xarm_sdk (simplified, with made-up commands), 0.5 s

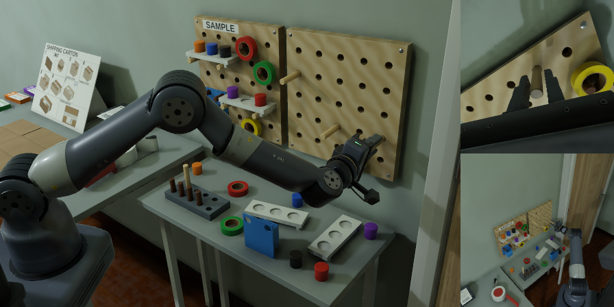R 377 -696 260, 85 -53 0, 14 23 -96, 26. Camera -619 -587 793, 85 20 -48, 19 -98 -8
arm.set_servo_cartesian([376.7, -696.3, 260.2, -90.2, 15.4, -121.8])
arm.set_gripper_position(199)

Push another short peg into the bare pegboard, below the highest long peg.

arm.set_servo_cartesian([345.8, -676.9, 259.7, -90.2, 15.4, -121.8])
